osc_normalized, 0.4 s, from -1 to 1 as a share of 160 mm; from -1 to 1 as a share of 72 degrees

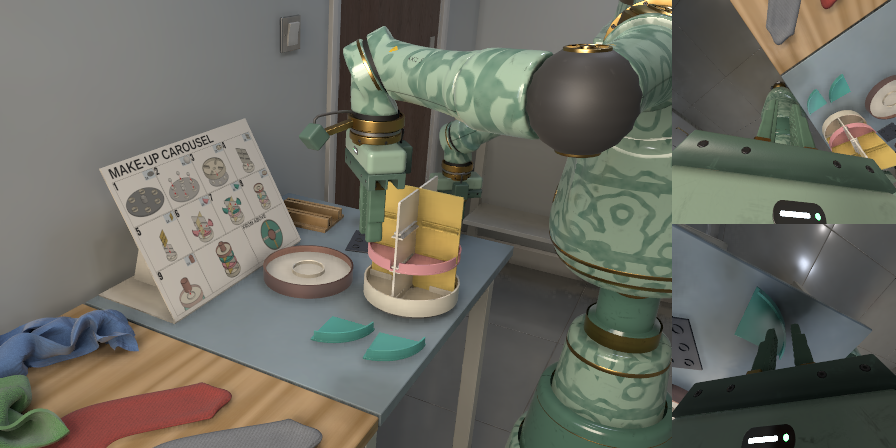R 393 -272 820, 0 0 -100, -82 -57 0, 21. L 330 399 1083, 0 -1 -100, 63 -78 0, 18. Base. Camera 33 1161 1440, 38 -84 -40, -90 -43 3

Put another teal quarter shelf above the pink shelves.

[0.002, 0.004, -0.110, -0.001, 0.003, -0.007, 0.63, 0.000, 0.000, 0.000, 0.000, 0.000, 0.000, 0.68, 0.000, 0.000, 0.000]
